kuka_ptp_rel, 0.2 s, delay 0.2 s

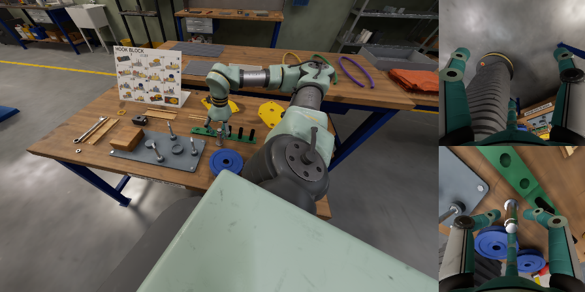R joints 108 93 -111 124 -126 107 -37, 310 -465 900, 0 0 -100, -83 -56 0, 45, tips 0 -30 147, 27 15 147, -26 15 147. L joints 121 70 -104 106 -121 127 2, 415 409 1054, 0 0 -100, 98 17 0, 142, tips 0 82 147, 71 -41 147, -71 -41 147. Torso joints 331. Base. Head -58 50. Camera 65 -66 1361, 34 -55 -77, -85 -53 0

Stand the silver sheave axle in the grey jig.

R: GRIP(34.7)
R: SET_thumb({thumb_x 0.0, thumb_y 1.0, thumb_z 0.0})
